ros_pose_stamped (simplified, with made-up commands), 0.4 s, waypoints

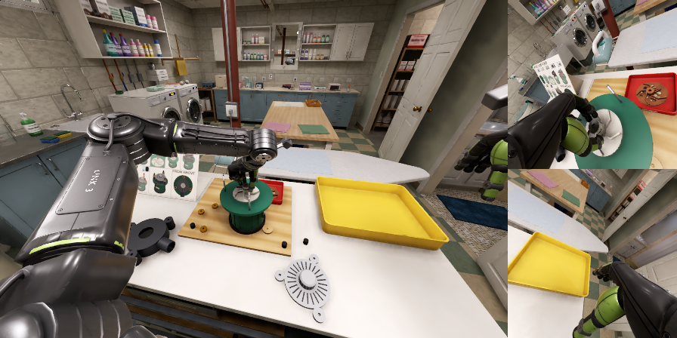R 578 -239 1208, -1 0 -100, 100 -4 -1, 96, tips 15 -12 123, 21 106 124, 4 106 125, -13 107 122, -28 104 102. L 501 281 1054, 0 0 -100, -45 -89 0, 33, tips 15 -22 125, 24 -71 125, 6 -70 125, -10 -40 66, -22 -39 60. Base. Camera 103 41 1424, 74 39 -55, 47 -88 0
right_pose: {position: {x: 0.5781, y: -0.2393, z: 1.2082}, orientation: {x: -0.720, y: -0.694, z: 0.003, w: 0.002}}
right_gripper: {position: 0.0960}
right_thumb: {thumb_x: 0.0150, thumb_y: -0.0120, thumb_z: 0.1231}
right_index: {index_x: 0.0211, index_y: 0.1056, index_z: 0.1242}
right_middle: {middle_x: 0.0040, middle_y: 0.1063, middle_z: 0.1253}
right_ring: {ring_x: -0.0125, ring_y: 0.1067, ring_z: 0.1216}
right_little: {little_x: -0.0281, little_y: 0.1044, little_z: 0.1022}
left_pose: {position: {x: 0.5010, y: 0.2813, z: 1.0539}, orientation: {x: -0.973, y: 0.231, z: 0.001, w: 0.000}}
left_gripper: {position: 0.0330}
left_thumb: {thumb_x: 0.0149, thumb_y: -0.0225, thumb_z: 0.1246}
left_index: {index_x: 0.0238, index_y: -0.0706, index_z: 0.1252}
left_middle: {middle_x: 0.0065, middle_y: -0.0704, middle_z: 0.1249}
left_ring: {ring_x: -0.0096, ring_y: -0.0400, ring_z: 0.0661}
left_little: {little_x: -0.0217, little_y: -0.0388, little_z: 0.0596}
base: {forward: 0.0000, left: 0.0000, turn_left: 0.000}

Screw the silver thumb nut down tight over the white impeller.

left_pose: {position: {x: 0.5010, y: 0.2809, z: 1.0544}, orientation: {x: -0.980, y: -0.201, z: 0.004, w: 0.005}}
left_gripper: {position: 0.0232}
left_thumb: {thumb_x: 0.0149, thumb_y: -0.0305, thumb_z: 0.1246}
left_index: {index_x: 0.0238, index_y: -0.0636, index_z: 0.1252}
left_middle: {middle_x: 0.0065, middle_y: -0.0634, middle_z: 0.1249}
left_little: {little_x: -0.0215, little_y: -0.0387, little_z: 0.0596}
base: {forward: -0.0001, left: -0.0002, turn_left: 0.000}
